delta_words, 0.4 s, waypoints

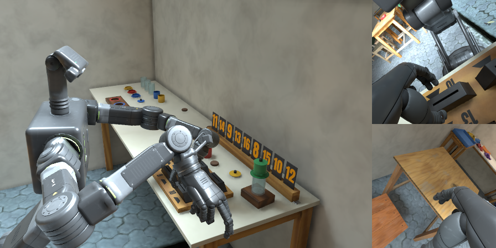R 58 560 678, 0 100 1, 72 0 -70, 96, tips 15 -12 123, 24 105 124, 6 106 125, -10 40 66, -22 39 60. L -19 774 1173, -3 100 1, 91 2 42, 48, tips 15 -15 125, 24 -79 126, 6 -78 125, -10 -41 62, -21 -39 57. Base. Camera 850, 0 40 92, 100 1 0

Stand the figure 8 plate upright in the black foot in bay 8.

R right 0t500500500i500500500m500500500r500500500l500500500 L up 21 tipaway 0 open 1t500501500i500500500m500500500r500500503l500500502 B500500500
